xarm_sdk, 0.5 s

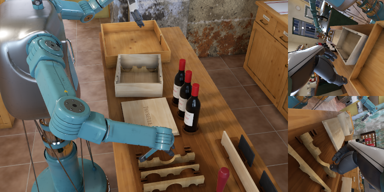R 429 -474 84, 42 -5 -90, 11 99 0, 13, tips 15 33 124, 21 61 125, 4 62 125. L 543 324 245, 45 -13 -88, 28 96 0, 74, tips 15 -3 125, 21 -91 125, 4 -92 125. Base. Camera 118 -1172 924, 23 76 -61, 96 -28 0
right.set_servo_cartesian([429.3, -473.9, 84.4, 179.8, 25.3, 173.5])
right.set_gripper_position(119)
right.move_thumb(14.8, 32.8, 123.9)
right.move_index(20.7, 60.8, 125.4)
right.move_middle(4.5, 61.6, 125.4)
left.set_servo_cartesian([543.2, 324.3, 245.1, -180.0, 28.2, 163.5])
left.set_gripper_position(653)
left.move_thumb(15.5, -2.7, 124.7)
left.move_index(21.2, -91.3, 125.1)
left.move_middle(4.1, -91.6, 125.3)
base.move(0.0, 0.0, 0.0)

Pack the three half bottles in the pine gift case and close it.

right.set_servo_cartesian([443.0, -475.5, 55.0, 180.0, 25.3, 173.5])
right.set_gripper_position(233)
right.move_thumb(14.8, 25.8, 123.9)
right.move_index(20.7, 67.8, 125.4)
right.move_middle(4.5, 67.6, 125.4)
left.set_gripper_position(655)
left.move_thumb(15.6, -2.5, 124.7)
left.move_index(21.1, -90.9, 125.2)
left.move_middle(4.1, -91.8, 125.3)
